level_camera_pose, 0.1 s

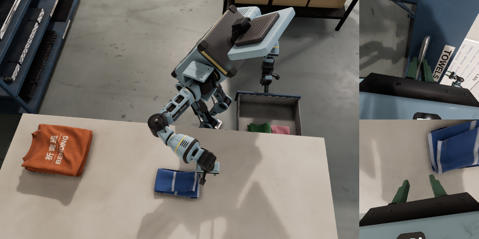R 113 1457 428, 11 99 0, -99 11 9, 52. L 568 1734 1081, -8 33 -94, -3 -94 -33, 12. Base. Camera 2418, -2 89 46, 100 3 0
R528864357511599500401511509052 L642933520492533406497406467012 B500500500

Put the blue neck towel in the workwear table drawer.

R519865355512599499401512509052 L642933520492533406497406467006
